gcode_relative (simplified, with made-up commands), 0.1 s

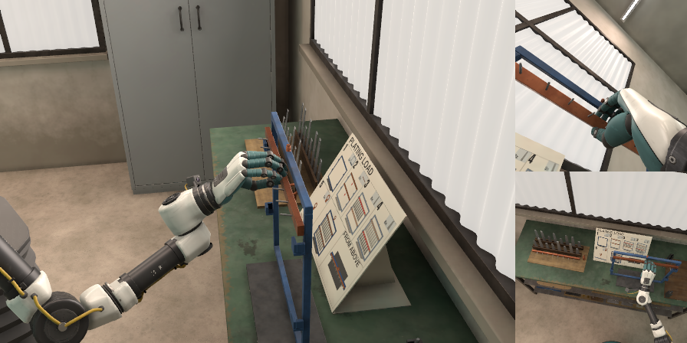R 585 -434 1150, 82 -55 -18, 14 -11 98, 17, tips 16 29 124, 21 60 125, 5 61 125, -12 60 121, -28 59 109. Base. Camera -36 -1129 1681, 55 68 -49, 77 -64 -3

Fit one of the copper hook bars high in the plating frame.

G91 G1 X0.1 Y-0.5 Z-2.1 A0.0 B0.0 C0.0 S2.1
